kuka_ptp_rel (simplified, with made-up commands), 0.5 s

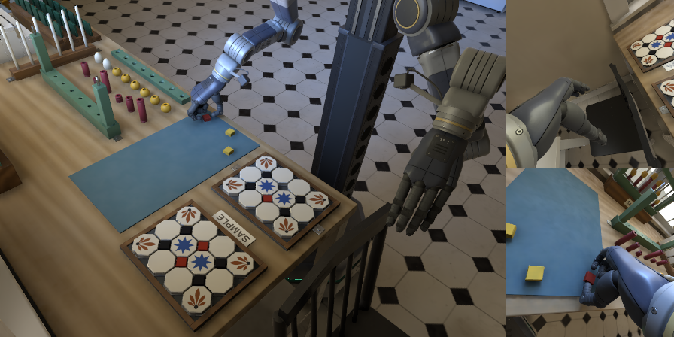R joints -29 -28 18 122 -13 -65 38, 340 -235 4, 0 0 -100, 93 -36 0, 18, tips 17 24 106, 17 70 107, 7 44 74, -10 40 66, -21 39 59. L joints 73 46 -39 112 42 -104 4, 422 420 231, 0 0 -100, -98 -19 0, 96, tips 15 12 123, 21 -106 124, 4 -106 125, -13 -107 122, -28 -104 102. Torso joints 603. Base. Camera 952 539 741, -53 -49 -69, -71 71 4

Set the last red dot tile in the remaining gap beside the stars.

R: GRIP(9.4)
R: SET_thumb({thumb_x 0.0, thumb_y 4.7, thumb_z 0.0})
R: SET_index({index_x 0.7, index_y -8.2, index_z 0.2})
